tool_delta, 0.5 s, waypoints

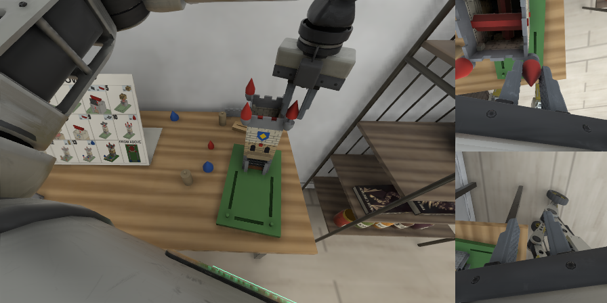R 399 286 57, 0 100 0, 27 0 -96, 33. L 139 233 288, 0 100 0, 91 0 -42, 23. Base. Head 20 53. Camera 526, 0 79 61, 100 0 0

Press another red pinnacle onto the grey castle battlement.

R500500500 L499500507500501499477 B500500500 E499500
